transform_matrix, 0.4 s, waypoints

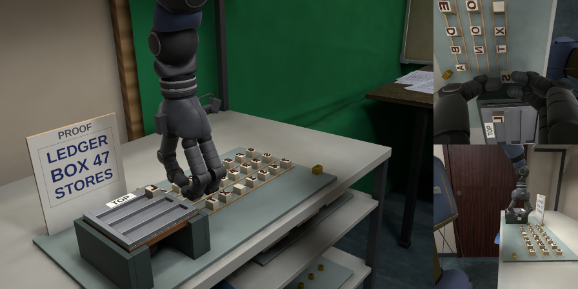R 685 -40 75, -2 -1 -100, -100 -2 2, 12, tips 0 -19 158, 15 18 161, -15 13 159. Base. Camera 125 316 421, 74 -56 -37, -62 -79 -5
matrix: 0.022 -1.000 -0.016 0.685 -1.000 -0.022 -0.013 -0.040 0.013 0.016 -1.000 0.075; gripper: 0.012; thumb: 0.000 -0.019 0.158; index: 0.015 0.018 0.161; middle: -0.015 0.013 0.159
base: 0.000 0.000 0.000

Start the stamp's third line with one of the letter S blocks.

matrix: 0.033 -0.997 -0.070 0.639 -0.997 -0.028 -0.069 0.018 0.066 0.072 -0.995 0.131; gripper: 0.000; thumb: 0.000 -0.016 0.157; index: 0.015 0.014 0.159; middle: -0.015 0.014 0.159
